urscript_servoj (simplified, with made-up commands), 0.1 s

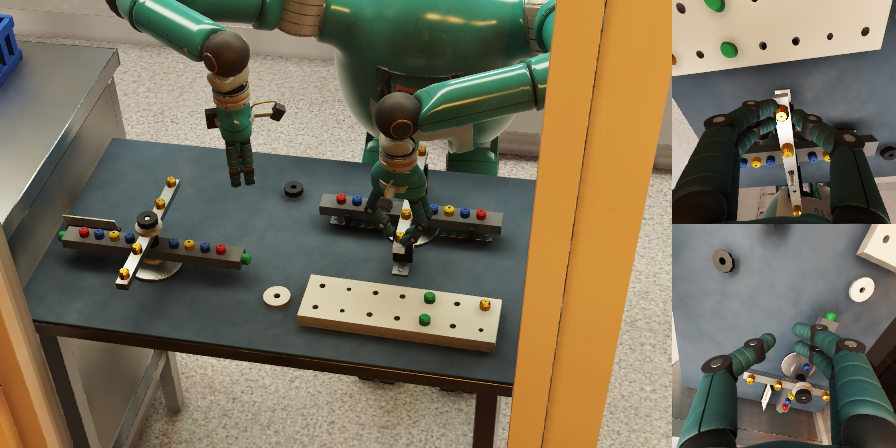R joints 133 89 -86 115 111 -92 35, 459 -263 152, 0 0 -100, 94 34 0, 18, tips 0 -18 145, 12 17 146, -12 18 147. L joints 136 45 -93 92 -70 81 -28, 510 14 98, 0 0 -100, -20 -98 0, 14, tips 0 16 145, 12 -15 146, -12 -15 146. Torso joints 340. Base. Camera 1830 212 1303, -73 -17 -66, -19 98 -4
right: servoj([2.3180, 1.5475, -1.4987, 2.0026, 1.9293, -1.5978, 0.6024])
right: rq_move(218)
right: set_thumb([0.000, -0.018, 0.145])
right: set_index([0.012, 0.017, 0.146])
right: set_middle([-0.012, 0.018, 0.147])
left: servoj([2.3802, 0.7852, -1.6170, 1.6081, -1.2254, 1.4066, -0.4964])
left: rq_move(226)
left: set_thumb([0.000, 0.016, 0.145])
left: set_index([0.012, -0.015, 0.146])
left: set_middle([-0.012, -0.015, 0.146])
set_torso([0.340])
set_base([0.000, 0.000, 0.0000])

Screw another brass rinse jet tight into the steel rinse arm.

right: servoj([2.3179, 1.5486, -1.4986, 2.0031, 1.9293, -1.5973, 0.6021])
right: set_thumb([0.000, -0.017, 0.145])
right: set_middle([-0.012, 0.017, 0.147])
left: servoj([2.4232, 0.7799, -1.6802, 1.6028, -1.1844, 1.3664, -0.0270])
left: rq_move(227)
left: set_middle([-0.012, -0.016, 0.146])
set_base([0.000, 0.000, 0.0002])
